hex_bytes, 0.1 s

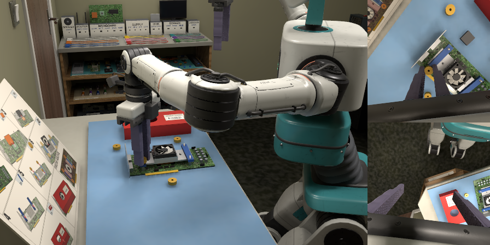R 123 267 1227, 0 100 0, -26 0 -97, 128. L -108 487 849, 0 100 0, 44 0 90, 20. Base. Camera 1393, 0 41 91, 100 0 0

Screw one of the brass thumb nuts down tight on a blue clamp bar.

8008008008008008000008008008007FF7FFAA5E77800800800
